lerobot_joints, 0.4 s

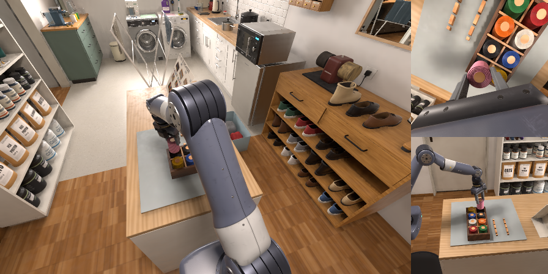R joints -15 47 67 -10 62 64, 613 110 162, 12 -13 -98, -71 -71 0, 50. Torso joints 580. Base. Camera 20 130 749, 68 -21 -70, -29 -96 0
{"j1.pos": -14.8, "j2.pos": 47.0, "j3.pos": 66.7, "j4.pos": -10.3, "j5.pos": 61.6, "j6.pos": 64.4, "grip.pos": 46, "t1.pos": 579.7, "forward.pos": 0.0, "left.pos": 0.0, "turn_left.pos": 0.0}

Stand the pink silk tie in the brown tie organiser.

{"j1.pos": -14.6, "j2.pos": 48.1, "j3.pos": 67.5, "j4.pos": -10.5, "j5.pos": 59.6, "j6.pos": 64.5, "grip.pos": 40, "t1.pos": 579.7, "forward.pos": 0.0, "left.pos": 0.1, "turn_left.pos": 0.0}
